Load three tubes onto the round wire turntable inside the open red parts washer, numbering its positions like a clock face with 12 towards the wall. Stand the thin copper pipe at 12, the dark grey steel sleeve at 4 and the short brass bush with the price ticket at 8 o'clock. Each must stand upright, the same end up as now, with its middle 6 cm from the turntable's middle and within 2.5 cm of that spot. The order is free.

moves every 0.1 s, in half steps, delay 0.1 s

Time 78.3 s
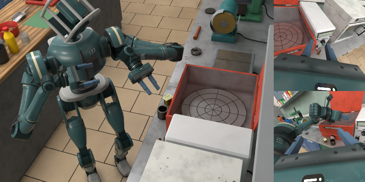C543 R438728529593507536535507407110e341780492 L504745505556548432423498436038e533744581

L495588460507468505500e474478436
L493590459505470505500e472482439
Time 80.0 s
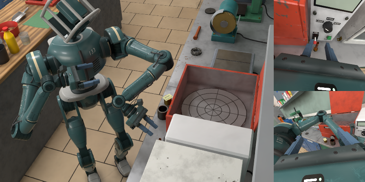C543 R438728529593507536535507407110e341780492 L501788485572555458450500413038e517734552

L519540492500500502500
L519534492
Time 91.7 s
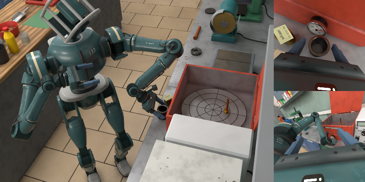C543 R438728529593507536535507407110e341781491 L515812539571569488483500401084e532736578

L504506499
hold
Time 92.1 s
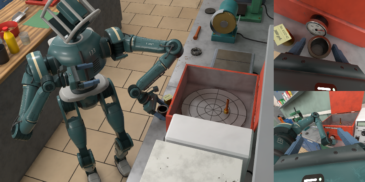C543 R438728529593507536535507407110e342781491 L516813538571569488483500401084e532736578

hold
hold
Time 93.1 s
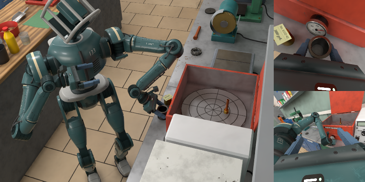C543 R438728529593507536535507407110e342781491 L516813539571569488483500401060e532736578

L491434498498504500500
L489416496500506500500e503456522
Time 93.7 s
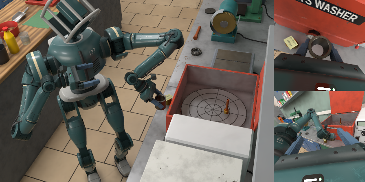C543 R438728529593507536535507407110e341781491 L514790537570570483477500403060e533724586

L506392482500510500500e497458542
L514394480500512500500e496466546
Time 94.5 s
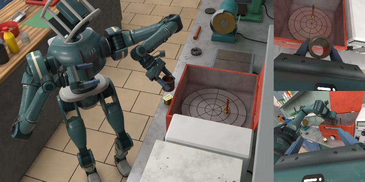C543 R438728529593507536535507407110e341781491 L526752527566569470458500409060e533716605

L592526463500516498500
L588544464500516498500
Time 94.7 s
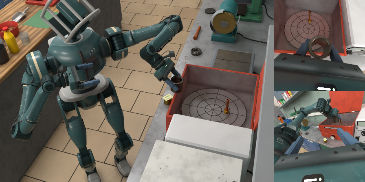C543 R438728529593507536535507407110e341781491 L536752523563570466452500412060e534719609

L585556467500516498500e503524516
L579566470500514498500
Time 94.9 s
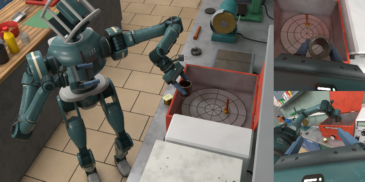C543 R438728529593507536535507407110e341781491 L546757519561569462448500415060e535723611

L574570473498512498500
L562572476500512500500
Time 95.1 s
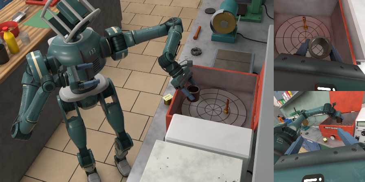C543 R438728529593507536535507407110e341781491 L554763516560569459443500418060e535725612

L551570480500510500500
L533562484500508500500
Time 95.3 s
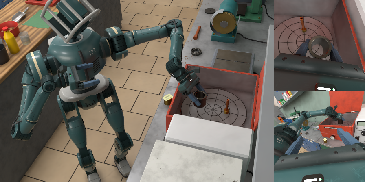C543 R438728529593507536535507407110e341781491 L561771513558569457440500420060e535727611

L520556489500506500500
L509544494
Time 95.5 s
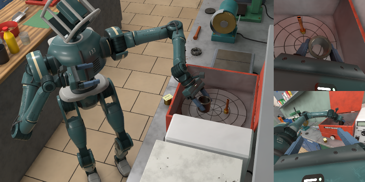C543 R438728529593507536535507407110e341781491 L566778511557569455438500422060e536729610

L502532498498504500500
L500514500
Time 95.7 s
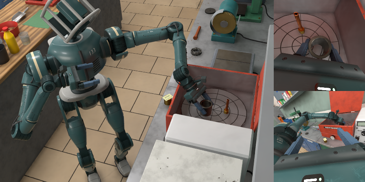C543 R438728529593507536535507407110e341781491 L567783511556569454437500423060e536730609

L498504502500500500500
hold
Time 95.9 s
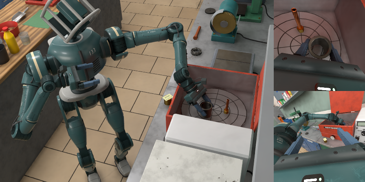C543 R438728529593507536535507407110e341781491 L567785511555569453436499423060e536731610

L498496498
hold
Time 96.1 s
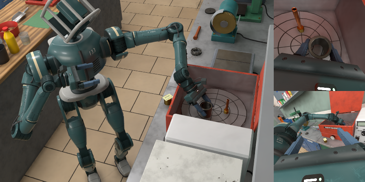C543 R438728529593507536535507407110e341781491 L567785511555569453436500423060e536731609

L500502500
L500506500e500494498
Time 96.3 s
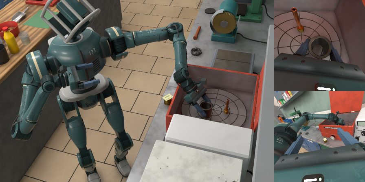C543 R438728529593507536535507407110e341781491 L567785511556569453436500423060e536731609

L500508500
L498506500
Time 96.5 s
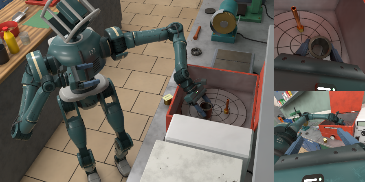C543 R438728529593507536535507407110e341781491 L567786511555569454436500423060e536730609

L498508502
L498508500
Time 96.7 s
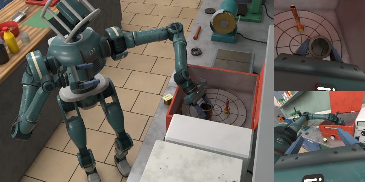C543 R438728529593507536535507407110e341781491 L567787511556569453436499423060e536730609

L500506500
L498504500
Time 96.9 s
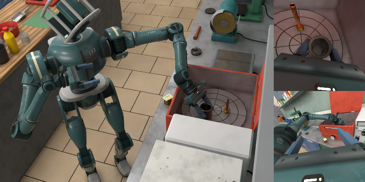C543 R438728529593507536535507407110e341781491 L567788511555569453436500423060e536731609

L498502500
L498506500
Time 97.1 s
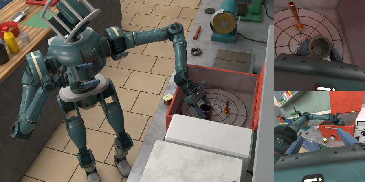C543 R438728529593507536535507407110e341781491 L567789510556569453436500423060e536731608

L498508500
L500498500
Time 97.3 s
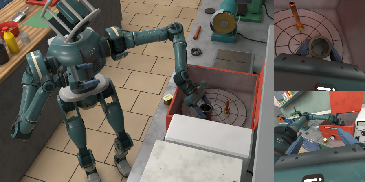C543 R438728529593507536535507407110e341781491 L567789511556568453436500423060e536731608

hold
L500498500
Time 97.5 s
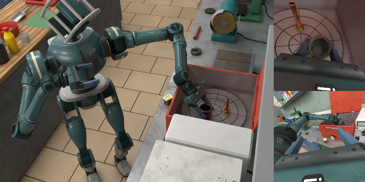C543 R438728529593507536535507407110e341781491 L567789511556569453436500423060e536731608

hold
hold
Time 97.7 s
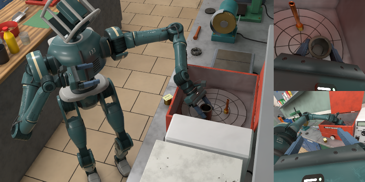C543 R438728529593507536535507407110e341781491 L567789511556569453436500423060e536731608

hold
L500500500500500500525
hold
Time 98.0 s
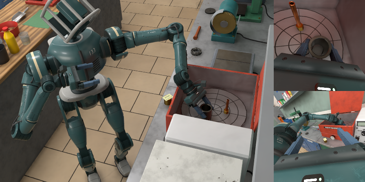C543 R438728529593507536535507407110e341781491 L567789511556569453436500423060e536731608

hold
hold
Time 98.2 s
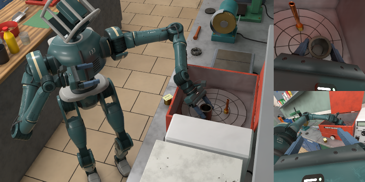C543 R438728529593507536535507407110e341781491 L567789510556569453436500423070e536731608

hold
hold
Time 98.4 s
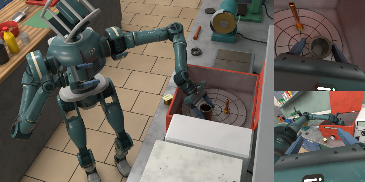C543 R438728529593507536535507407110e341781491 L567789510556569453436500423085e536731608

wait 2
L495488505500502500500
L488472511
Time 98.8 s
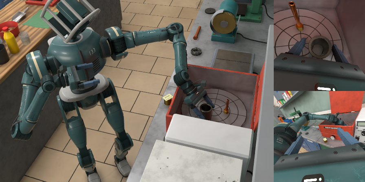C543 R438728529593507536535507407110e341781491 L567789511556569453436500423085e536731608

L480452519500506498500
L471440527500510498500
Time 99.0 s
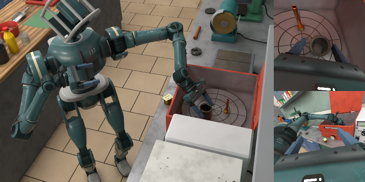C543 R438728529593507536535507407110e341781491 L566785512555569453435500424085e536731610

L460432540498516498500
L450430552498520498500
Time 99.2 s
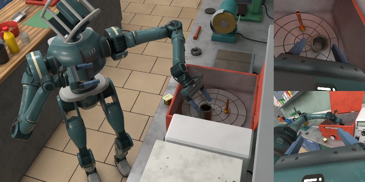C543 R438728529593507536535507407110e341781491 L562778515554568450432500427085e535731615

L444434562495524497500
L443442566495528495494
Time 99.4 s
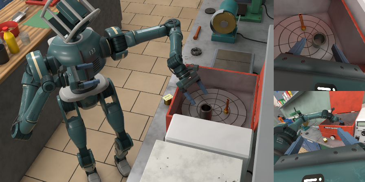C543 R438728529593507536535507407110e341781491 L557770521550567445426500433085e534733624

L442452570495530497500
L441458575497530497500e453566584
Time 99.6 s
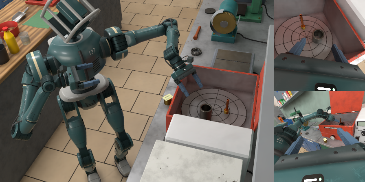C543 R438728529593507536535507407110e341781491 L550764528545564438420500441079e530738634

L440466579498530498500e446574578
L436474582498532500500e438574571
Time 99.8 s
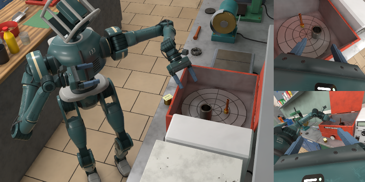C543 R438728529593507536535507407110e341781491 L544760536539563433414500449079e526745643

L439484585500532500500e430572565
L440492589502530502500e426570555
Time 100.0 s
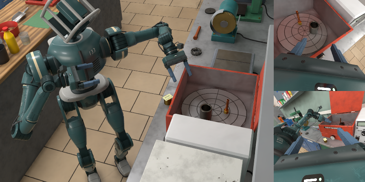C543 R438728529593507536535507407110e341781491 L538757545532562429409500459079e519753650

L442506589505530503500e423566548
L446522588507530503500e419560541
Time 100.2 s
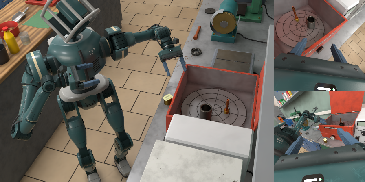C543 R438728529593507536535507407110e341781492 L532756554524563426405500469079e511760656

L458544577511526502500e420552536
L471566564513522503500e423542529
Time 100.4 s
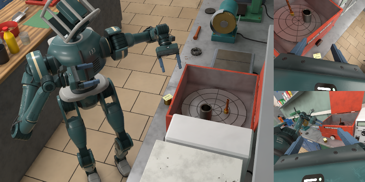C543 R438728529593507536535507407110e341781492 L526759563516565426402501479079e503767661

L481588545511518504500e424532525
L486604530511512502500e426524525
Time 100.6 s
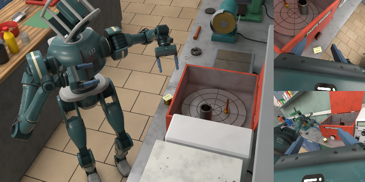C543 R438728529593507536535507407110e341781491 L524767569511569428401501486079e495772664

L487610517509508502500e433496531
L488608509506506501500e445462539
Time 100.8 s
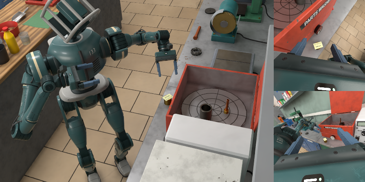C543 R438728529593507536535507407110e341781491 L522778572507571430401501490079e486775666

L489596507e461446537
L491580504502502500500e482446529
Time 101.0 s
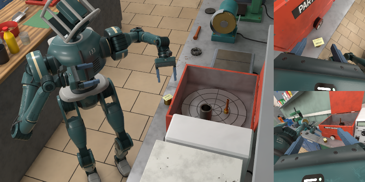C543 R438728529593507536535507407110e341781491 L521789573506572431400500492079e480771670

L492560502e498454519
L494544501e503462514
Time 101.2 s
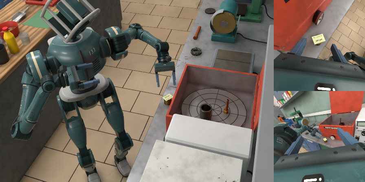C543 R438728529593507536535507407110e341781492 L520797573505572431400500493079e478766674

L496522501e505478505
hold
